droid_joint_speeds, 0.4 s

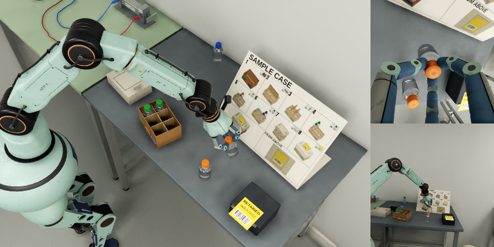R joints 39 34 88 10 28 51, 504 -415 131, 33 -25 -91, -16 -96 21, 20, tips 0 -17 146, 15 8 145, -16 10 145. Torso joints 287. Base. Camera -41 -926 1217, 35 48 -80, 80 -60 -1

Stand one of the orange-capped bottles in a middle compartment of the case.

[-0.10, -0.49, 0.53, 0.13, 0.13, -0.43, 0.97, 0.000, 0.000, 0.000, 0.000, 0.000, 0.000, 0.000, 0.000, 0.000, 0.000, 0.000, 0.000, 0.000]
